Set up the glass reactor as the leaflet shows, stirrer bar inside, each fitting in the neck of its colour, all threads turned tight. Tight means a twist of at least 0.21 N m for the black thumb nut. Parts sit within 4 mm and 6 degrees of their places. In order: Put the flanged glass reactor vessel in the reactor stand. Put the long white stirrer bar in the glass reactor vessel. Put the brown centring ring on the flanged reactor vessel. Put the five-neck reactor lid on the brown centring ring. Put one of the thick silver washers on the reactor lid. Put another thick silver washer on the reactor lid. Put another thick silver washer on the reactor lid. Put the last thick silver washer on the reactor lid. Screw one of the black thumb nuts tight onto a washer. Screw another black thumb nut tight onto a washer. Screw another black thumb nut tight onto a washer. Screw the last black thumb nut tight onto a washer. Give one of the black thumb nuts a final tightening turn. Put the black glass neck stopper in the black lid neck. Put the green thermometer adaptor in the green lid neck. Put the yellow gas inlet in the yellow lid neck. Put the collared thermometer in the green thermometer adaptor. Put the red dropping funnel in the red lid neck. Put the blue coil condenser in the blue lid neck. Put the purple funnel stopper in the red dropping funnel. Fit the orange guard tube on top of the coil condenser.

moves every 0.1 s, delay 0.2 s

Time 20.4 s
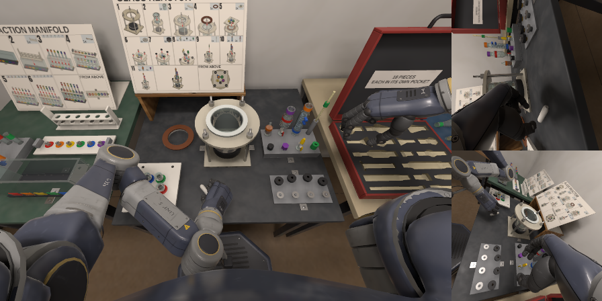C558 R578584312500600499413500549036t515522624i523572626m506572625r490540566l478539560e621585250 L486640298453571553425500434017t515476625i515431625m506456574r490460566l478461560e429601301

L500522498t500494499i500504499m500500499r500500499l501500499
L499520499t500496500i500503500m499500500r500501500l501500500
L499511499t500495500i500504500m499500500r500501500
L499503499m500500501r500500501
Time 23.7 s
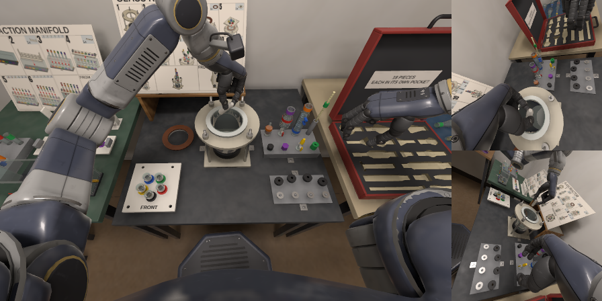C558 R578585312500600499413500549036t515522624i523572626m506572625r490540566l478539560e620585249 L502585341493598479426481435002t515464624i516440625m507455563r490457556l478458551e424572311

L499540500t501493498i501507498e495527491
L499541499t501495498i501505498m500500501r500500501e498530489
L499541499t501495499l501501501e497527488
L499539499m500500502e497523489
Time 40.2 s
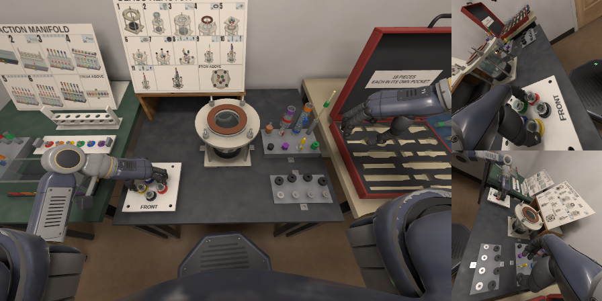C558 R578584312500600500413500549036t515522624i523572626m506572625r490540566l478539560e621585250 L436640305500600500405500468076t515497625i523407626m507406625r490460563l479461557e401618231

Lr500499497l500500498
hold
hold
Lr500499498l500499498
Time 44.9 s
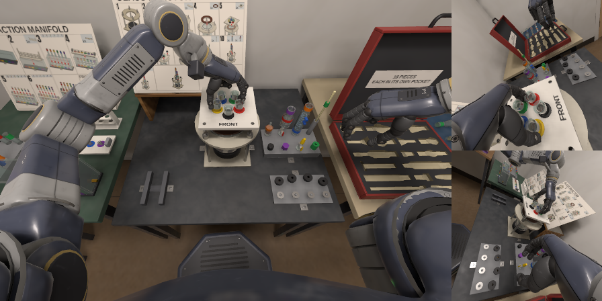C558 R578584312500600499413500549036t515522624i523572626m506572625r490540566l478539560e621585249 L499591349500600500405499468076t515497625i523407626m506406625r490457556l478458551e414572307

L498502499500500499500
L498503498
L498503498500500499500
L498505499
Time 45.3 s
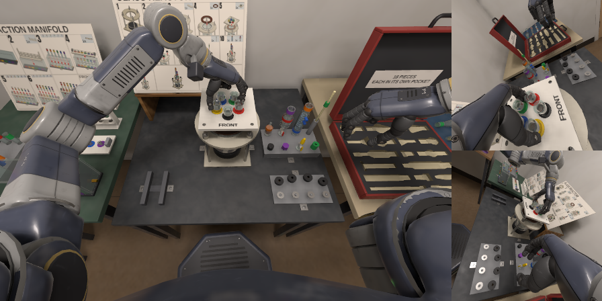C558 R578584312500600499413500549036t515522624i523572626m506572625r490540566l478539560e621585249 L499592349500600499405500468076t515497625i523407626m506406625r490457556l478458551e414573307

L498507499t500472498i502513501
L499509498
L500510498
L499510499e498506497
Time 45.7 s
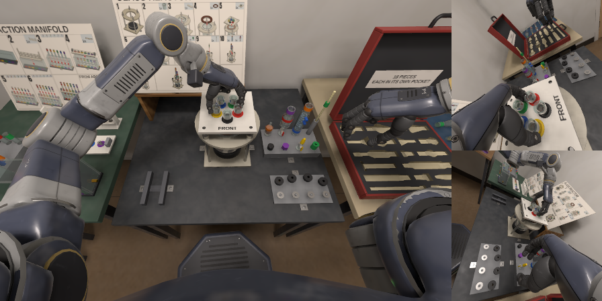C558 R578584312500600499413500549036t515522624i523572626m506572625r490540566l478539560e621585249 L499597349501600499405500468076t515497625i524407626m507406625r490457556l478458551e413576305

L499508499e498503498
L499503498
L499499498
hold
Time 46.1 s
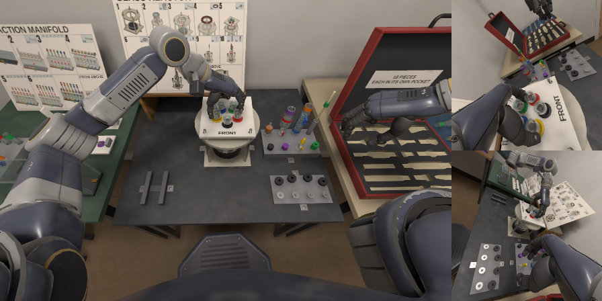C558 R578584312500600499413500549036t515522624i523572626m506572625r490540566l478539560e621585249 L499601349501600499405501468076t514497625i524407626m507406625r490457556l478458551e412578305

Lt502472498
hold
Re503491494
Re505485489
R498499498t500501500i500499500m500498500e505485487 L499501498t502477499i501510500m498512499
R494504496e501494491 L499500499t501491500i501504500m499505500
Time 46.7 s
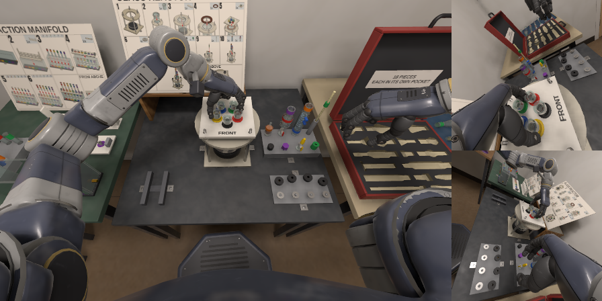C558 R578584312500600499413500549036t515522624i523572626m506572625r490540566l478539560e622581247 L499601349501600499405500468076t514497625i524407626m507406625r490457556l478458551e412578305

R488511494500499500500m500499500e498506495 L499499499t500501500i500499500m500499500
R478523490500497500500e494518494 Lt500502500i500498500m500498500
R468534486500496500500e490527492 L499498499t500503500i500497500m500497500
R463542484500496500500e486532490 L499492498t500503500i500497501m500496500
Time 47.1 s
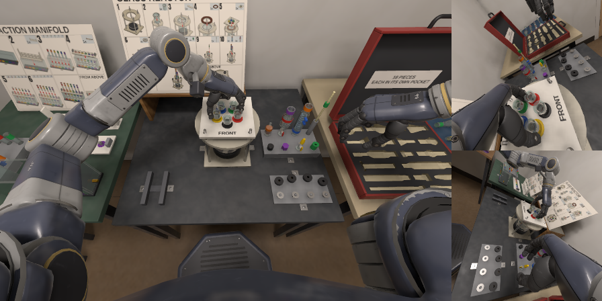C558 R576587311500600499413500549034t515522624i523571626m506571625r490540566l478539560e622581244 L499601349501600499405500468078t514498624i524406625m507405625r490457556l478458551e412579305

R461546483501495500500e482535489 L499485498t500511499i500494500m500490500r500500503l500501501
R463548484501494500500e478536487 L498478498t501510499i500494499m500493500r500500504l501502505
R466548485501494501500e474534484 L495474497i500494499r500501504l500501504
R473542488501495501500e480522483 L487475494500499500500r501504505l501501506
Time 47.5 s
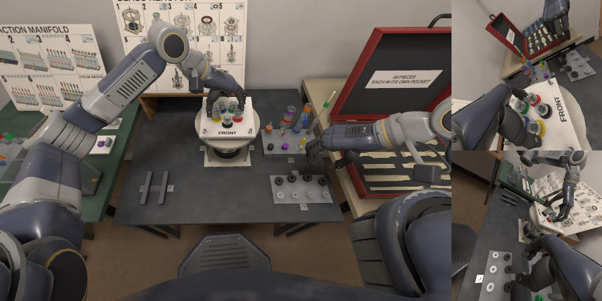C558 R561606305500600499409501543034t515522624i523571626m506571625r490540566l478539560e616594239 L499598349501600499405500468089t514504624i524401626m507399626r490457557l478459551e413577306

R479536491500496500500e507484484 L480479490500498500500r501503504
R485533493500497500500e526455489 L470481485500498500500m499500500r500501504l501501504
R491530494e520464494 L458484479500497500500r500500502l500500502
R495524496501499500500e508484498 L448488475500496500500r500500502
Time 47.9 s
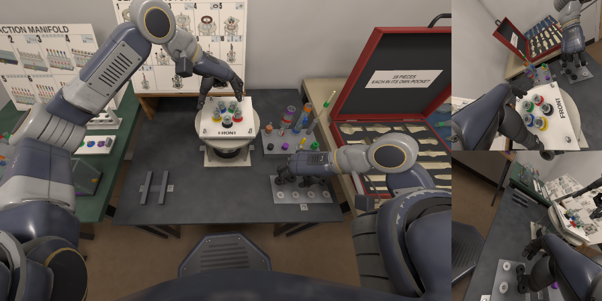C558 R547627300500600499406500534034t515523624i523571626m506571625r490540566l478539560e614595231 L492587346501600499406501466096t515511623i524395624m507395625r490460563l479461558e407572303

R497515497e501495500 L444491472500496500500r500500501
R499508498e501496500 L444494472500496500500
R500503499500500500500e504494503 L444497472499496501500
R501501500e504494504 L445499473499496501500
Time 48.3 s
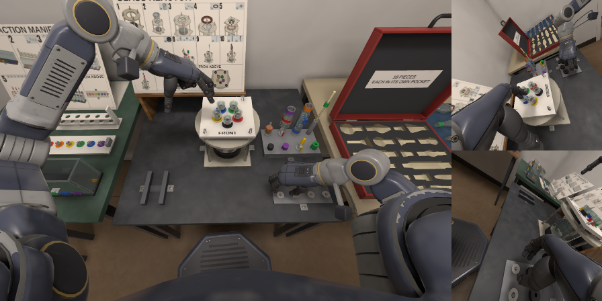C558 R545637298500600500406500533034t515523624i523571626m506571625r490540566l478539560e616590230 L469581335501600500408501460096t515511623i524395624m506395625r490460566l478461559e390575289

R500500500e502497503 L445501473500496500500
L444502472500496500500
L444503472499496501500e481505449
L448503474499496501500e481494445
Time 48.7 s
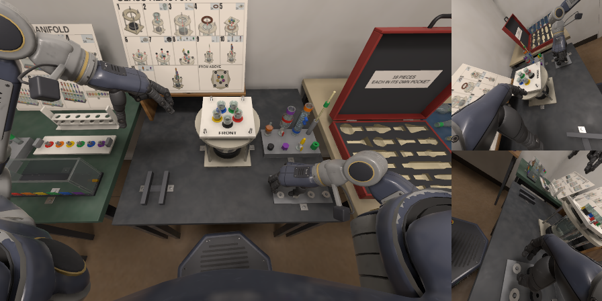C558 R545637299500600500406500533034t515523624i523571626m506571625r490540566l478539560e617588231 L448581325501600501411501455096t515511623i524395624m506395625r490460566l478461559e382580274

L455503477e486492450
L466502483500498500500e493495464
L478502489e496493475
L488501494e497491484
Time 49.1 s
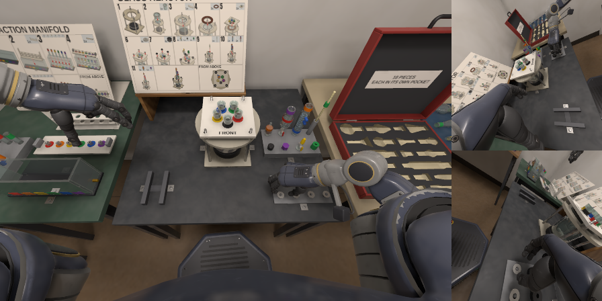C558 R545637299500600500406500533034t515523624i523571626m506571625r490540566l478539560e617588232 L423583313500600501413501450096t515511623i524395624m506395625r490460566l478461559e374580247

L495500497
hold
hold
hold
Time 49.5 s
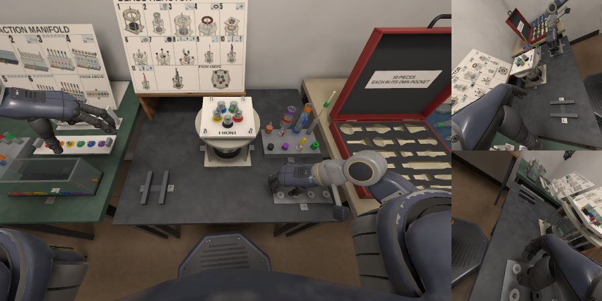C558 R545637299500600500406500533034t515523624i523571626m506571625r490540566l478539560e617588232 L418583311501600500414501449096t515511623i524395624m506395625r490460566l478461559e373578243

hold
L501499499
R501500499 L502500500
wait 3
R501509500e503495502
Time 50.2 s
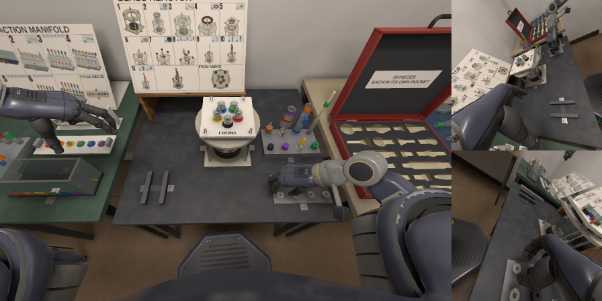C558 R546637299500600500406500533034t515523624i523571626m506571625r490540566l478539560e617588231 L419583311500600500414501449096t515511623i524395624m506395625r490460566l478461559e373578243

R502519500i500499500e505490504
R501520500t500505499i500497499m500498499r500500499l500500499e506490506
R501517500t500503500i500496500m500497500r500501500l501500500e506490507
R501510499t500505500i500495500m500496500r500501500e504493505
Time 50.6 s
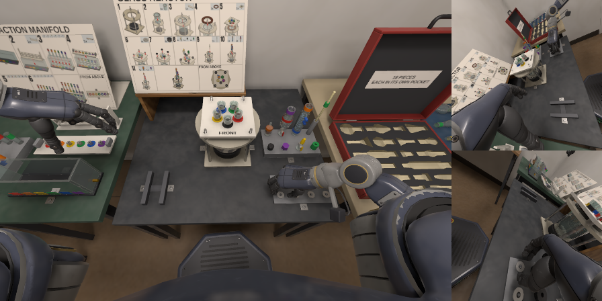C558 R546643299500600499406500533033t515523624i523570626m506571625r490540566l478539560e618586232 L419584311501600501414501449096t515511623i524395624m506395625r490460566l478461559e373578243

Ri500496500m500496500r500500501
Rt500504500i500495500m500496500
Rt500504500i500495500m500496500
Rt500504500i500495500m500496500
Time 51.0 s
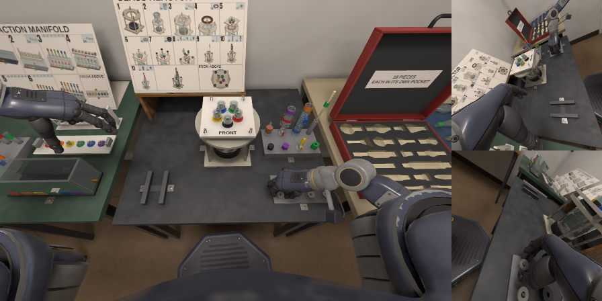C558 R546646299500600500406500533023t515528624i523565625m506566625r490541566l479539560e620583235 L419583311500600501414501449096t515511623i524395624m506395625r490460566l478461559e373578243

Rt500499500i500494500m500496500
Rt500501499i500498499m500501500
Rt501506499i500498499m500499500r500500499l500500499
Rt501512497i499497498m500498498r500500497l500500497
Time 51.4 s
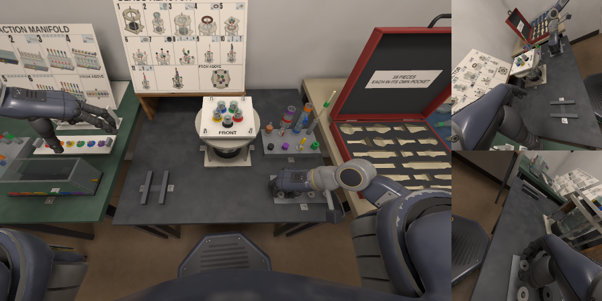C558 R546646299500600500406500533018t515528624i524561626m506563625r490540567l479539560e620583234 L419583311500600501414501449096t515511623i524395624m506395625r490460566l478461559e373578243

R500499499t501510498m500497499
R500492499i499495499m500496499r500500497e504490504
R499483500m500496499r500500497l501500498e506485507
R492471504r500500497l501501498e506488514
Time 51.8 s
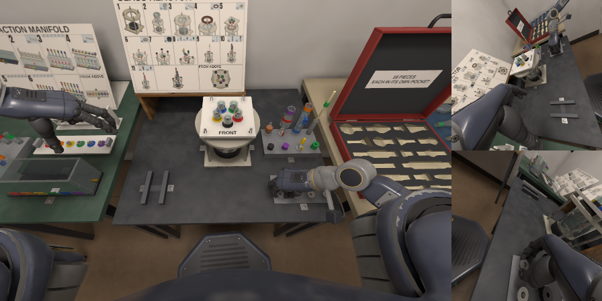C558 R546645299500600500406500533016t515531624i524562625m506564625r490540563l479539557e621581235 L419583311500600501414501449096t515511623i524395624m506395625r490460566l478461559e373578243

R484462508i499494498r500500497l501501498e507490525
R476457513m500496498r500500497l500500498e507490542
R469455517t501510497m500495498l500500498e504488558
R464457519t501511497i499494498r500501497l500500498e498484568
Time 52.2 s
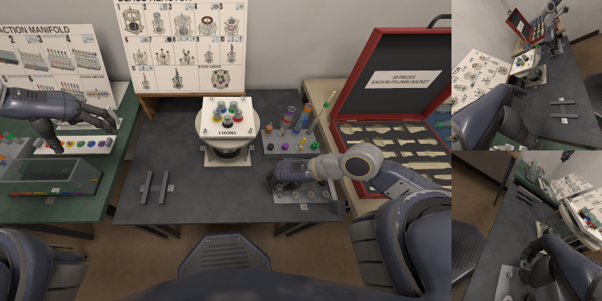C558 R539629303500600500406500533016t515531624i524561625m506563625r490540560l479540554e623576247 L419583311500600501414501449096t515511623i524395624m506395625r490460566l478461559e373578243

R462459520l500501498e491481570
R460461522e484479569
R458463522e475474567
R457465523r499501499l500501499e468474561
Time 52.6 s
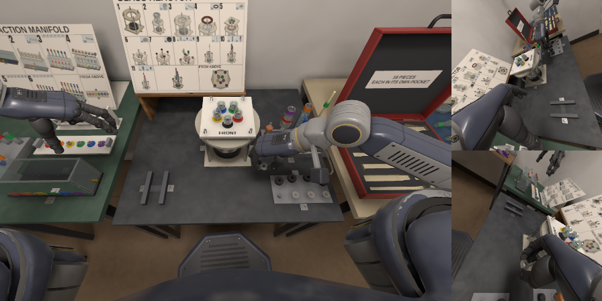C558 R523610312500600500406500533016t515531624i524561625m506563625r490541557l479541552e619568278 L419583311500600500414501449096t515511623i524395624m506395625r490460566l478461559e373578243

R457467523e464475553 Le500499500
R456471523e461476546
R456474523r500502499e458480540
R460481522e463486531
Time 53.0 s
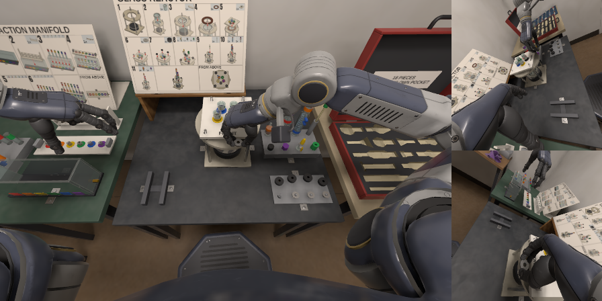C558 R505598321500600499406501533016t515531624i524561625m506563625r490542557l478542551e608558297 L419584311500600500414501449096t515511623i524395624m506395625r490460566l478461559e374578243

R466490519e468491523
R474500514
R482508509
R492510504
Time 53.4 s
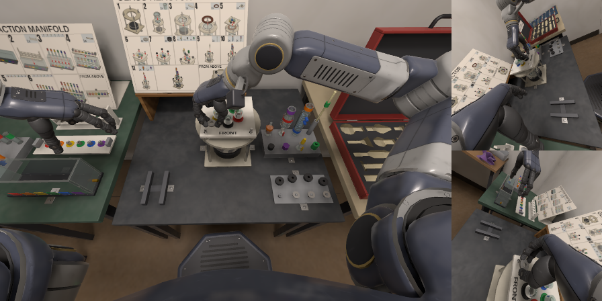C558 R487591331500600499406501533016t515531624i524561625m506563625r490543556l478542551e589551314 L419583311501600500414501449096t515511623i524395624m506395625r490460566l478461559e374578243

R499508501
R501504499
R501501499
hold
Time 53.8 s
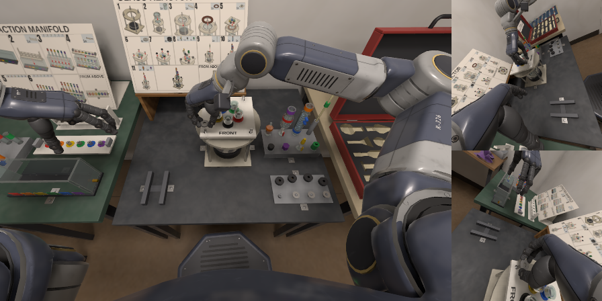C558 R484595333500600500406500533016t515531624i524561625m506563625r490543556l478542551e586553315 L419583310501600501414501449096t515511623i524395624m506395625r490460566l478461559e374578243

L501499499
R501500499
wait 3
R501501499
R501504499
R501505499
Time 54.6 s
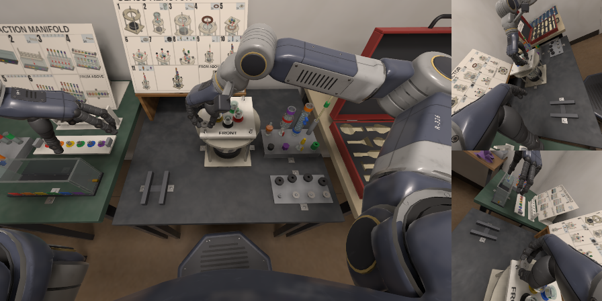C558 R484595333500600500406500533016t515531624i524561625m506563625r490543556l478542551e586553315 L419583310501600501414501449096t515511623i524395624m506395625r490460566l478461559e374578243

R501505499
R501507499
R501510499
R500510499
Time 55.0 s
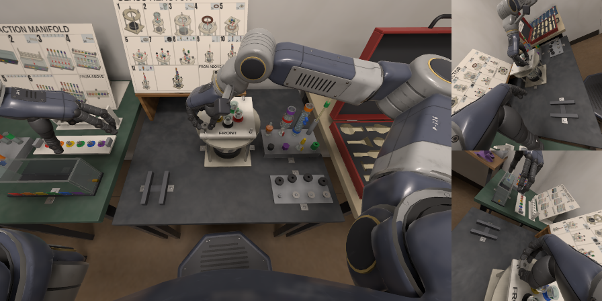C558 R484597333500600500406500533016t515531624i524561625m506563625r490543556l478542551e587555315 L419583310501600501414501449096t515511623i524395624m506395625r490460566l478461559e374578243

R500509499
R501505499
hold
hold
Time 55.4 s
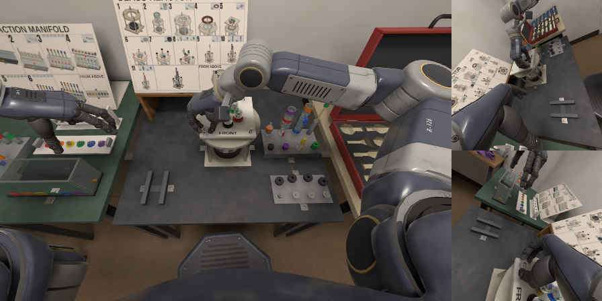C558 R484602333500600500406500533016t515531624i524561625m506563625r490543556l478542551e586557315 L419583310501600501414501449096t515511623i524395624m506395625r490460566l478461559e374578243

hold
R501500499t502511497
Rt501506499i499497499m500498499
Rt499500500i500499500m500499500
Rt500498500i500502500m500502500
Rt500497500i500503500m500503500
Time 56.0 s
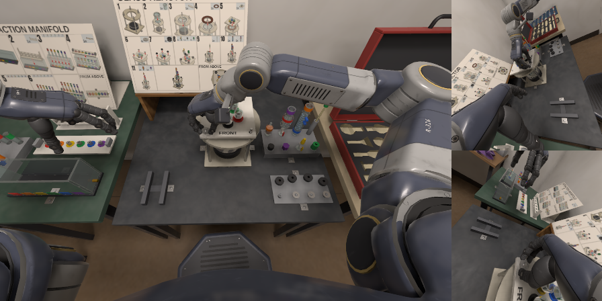C558 R484602333500600500406500533017t515530624i524561626m506563625r490543556l478542551e587557315 L419583310501600501414501449096t515511623i524395624m506395625r490460566l478461559e374578243

Rt500497500i500504500m500504500
Rt500494500i500507500m500506500r500499502l500499501
Rt500494500m500504500r500496504l501497503
Rt500495500r500499505l501498505
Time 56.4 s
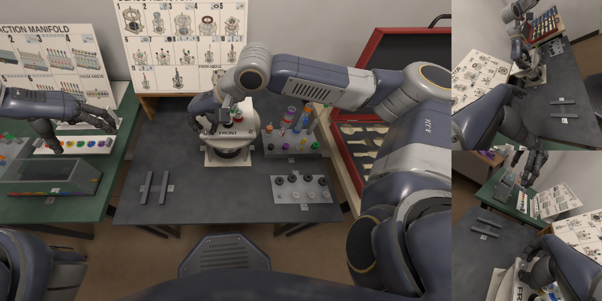C558 R484602333500600500406500533023t515528624i524564626m506567625r490543556l478542551e587557315 L419583310501600501414501449096t515511623i524395624m506395625r490460566l478461559e374578243

Rt500498500r500499503l500499503
Rt501500500r500501504l500500502
Rt500501500r500501503l500500502
Ri499500500r500501503
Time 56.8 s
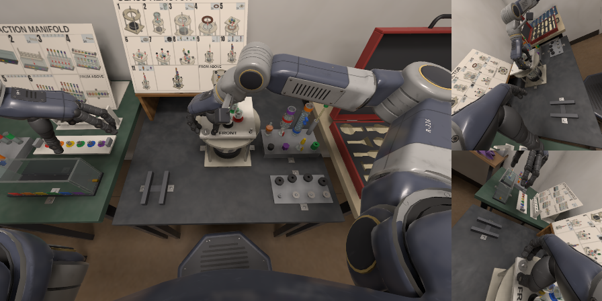C558 R484602333500600500406500533032t515522624i524569626m506570625r490541561l478539555e587557315 L419583310501600501414501449096t515511623i524395624m506395625r490460566l478461559e374578243

R501495499r500500502e499494500
R501487499l500500502
R505481497i500501500m500501500r500499501
R513478494r500499501
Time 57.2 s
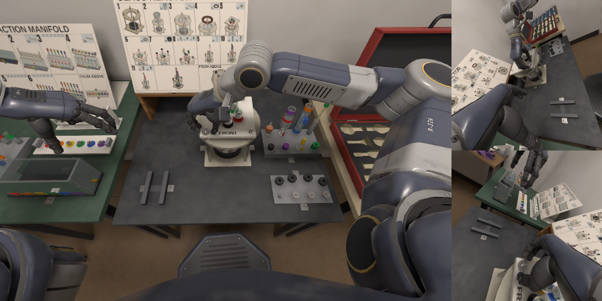C558 R484599333500600500406500533031t515523624i523569626m506570625r490541564l478539557e587555315 L419583310501600500414501449096t515511623i524395624m506395625r490460566l478461559e374578243

R526484488t500499500r500499501l501500501
R541495481e536502475
R552506477e547510463
R556514474e548518454
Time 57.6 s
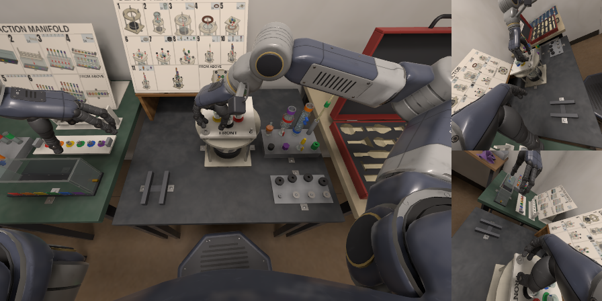C558 R496593328500600500406500533033t515523624i524570626m506571625r490540566l479539559e597554308 L419583310501600500414501449096t515511623i524395624m506395625r490460566l478461559e374578242

R557521473e545525445
R557526474e541529435
R556529475e533531427
R554531475e523530421
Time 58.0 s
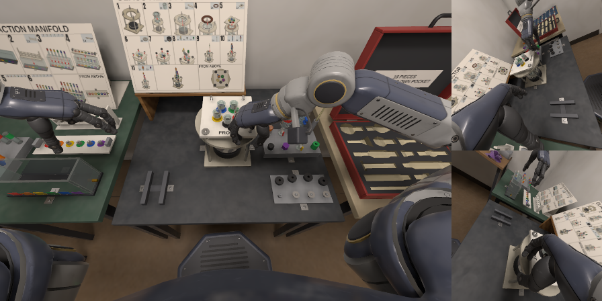C558 R517600318500600500406499533033t515522624i524570626m506571625r490540566l479539559e613560291 L419583311501600501414501449096t515511623i524395624m506395625r490460566l478461559e373578243

R552534475e512528418
R550536476e501525419
R543535480e494519431
R533531484e490513450
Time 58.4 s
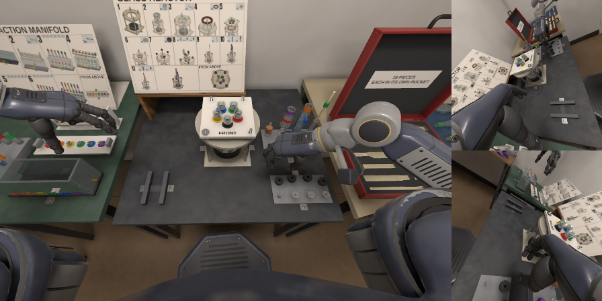C558 R541615308499600500406499533033t515522624i524570626m506571625r490540566l479539559e624575255 L419583311501600501414501449096t515511623i524395624m506395625r490460566l478461559e373578243

R526528488500499499500e497488467
R521527491e506460484
R518526492e507457495
R511520495e504475501
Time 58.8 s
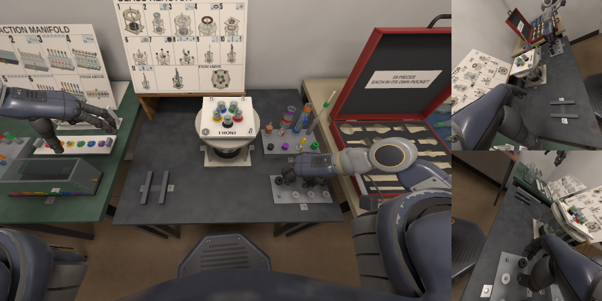C558 R555629301500600500405499532033t515522624i524570626m506571625r490540566l479539559e621578231 L419583311501600500414501449096t515511623i524395624m506395625r490460566l478461559e373578243

R504512497e502489503
R501506499e502493504
R500503499e502492505
R500501499e501495504
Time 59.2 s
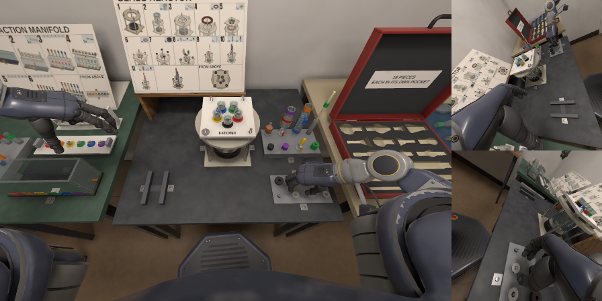C558 R559637300500600500405500532033t515522624i524570626m506571625r490540566l479539559e623565231 L419583311500600501414501449096t515511623i524395624m506395625r490460566l478461559e373578243

Re500499502
hold
hold
R500509499e502497504
R500518498500501500500t500501500i500499500e502497509
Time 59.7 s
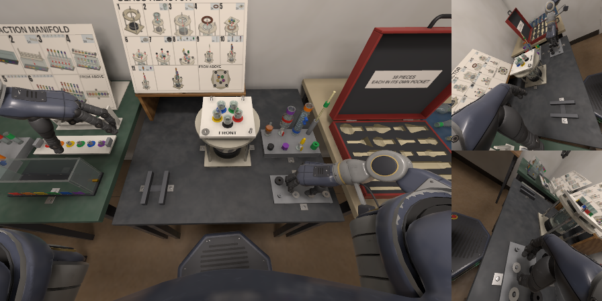C558 R559638299500600500405500532033t515522624i524570626m506571625r490540566l479539559e623563232 L419583311500600501414501449096t515511623i524395624m506395625r490460566l478461559e373578243

R500519498t501505499i500497499m500498499e502500508
R500516499t500504500i500496500m500497500e501506504
R500509499t500504500i500495500m500496500e500505503
Rt500503501m500497501e500501501
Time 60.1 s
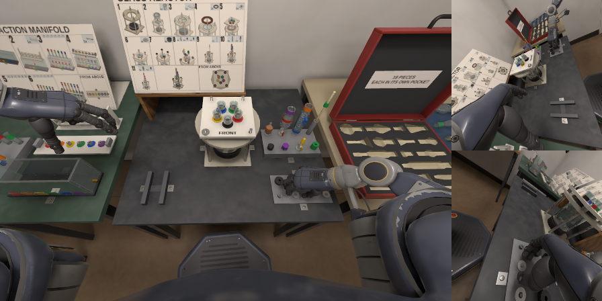C558 R559646299500600500406500533028t515526624i524568625m506569624r490540566l479539559e624564235 L419583311500600500414501449096t515511623i524395624m506395625r490460566l478461559e373578243

Rt500504500i500495500m500496500
Rt500504500i500495500m500496500
Rt500505500i500495500m500495500
R500500500t500499500m500496500
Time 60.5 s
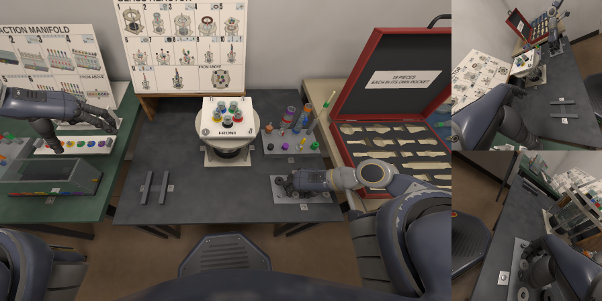C558 R559646299500600500406500533021t515529625i524563625m506565625r490540566l479539559e624564235 L419583311500600501414501449096t515511623i524395624m506395625r490460566l478461559e373578243

Rt500502499i500498499m500500499
Rt501507498i499497499m500499499r500500499l500500499
Rt501513496i499496498m500498498r500500497l500500497
R500498499t501513497i499495499m500496499
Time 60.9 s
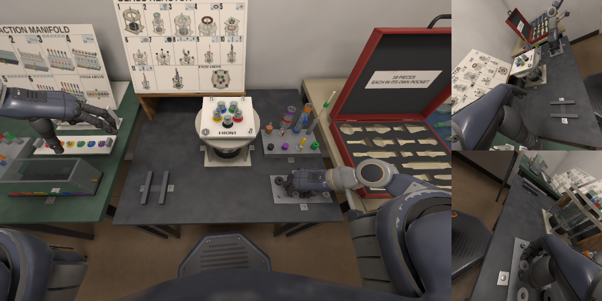C558 R559646299500600500406500533018t515529624i524561625m506563625r490540566l479539559e624564235 L419583311500600501414501449096t515511623i524395624m506395625r490460566l478461559e373578243

R500492499i499494498r500500497
R499483501500499500500r500500497l501501498
R494468505500496500500t500510497m500495498l501501498e502484507 Le500500501
R487456509500493501500r500500497l501501498e503478517 Le500499501
